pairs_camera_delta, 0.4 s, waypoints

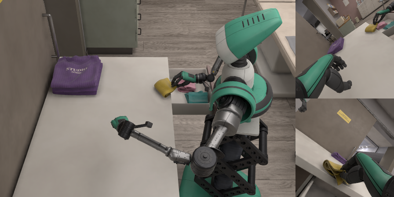R 162 -81 2032, -78 48 41, -63 -57 -53, 0, tips 16 37 125, 22 52 126, 1 52 127, -12 46 122, -28 48 109. L -112 158 1564, -7 59 80, 27 79 -56, 46, tips 15 -16 124, 21 -77 125, 4 -77 125, -13 -78 122, -27 -80 109. Base. Camera 2139, 1 -74 -67

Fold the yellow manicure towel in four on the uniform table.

R: position x=-39 y=-33 z=-25 rotation rx=+0.3 ry=+5.7 rz=-5.8 thumb thumb_x=+5 thumb_y=+44 thumb_z=-24 index index_x=-4 index_y=-26 index_z=-13 middle middle_x=+3 middle_y=-16 middle_z=-9 ring ring_x=+0 ring_y=+0 ring_z=+0 little little_x=+0 little_y=+0 little_z=+0 | L: position x=+0 y=+0 z=+0 rotation rx=+0.4 ry=-0.6 rz=-0.4 grip=-1 thumb thumb_x=+0 thumb_y=+0 thumb_z=+0 index index_x=+0 index_y=-1 index_z=+0 middle middle_x=+0 middle_y=-1 middle_z=+0 ring ring_x=+0 ring_y=+0 ring_z=+0 little little_x=+0 little_y=+0 little_z=+0 | base forward=+0 left=+0 turn_left=+0.0
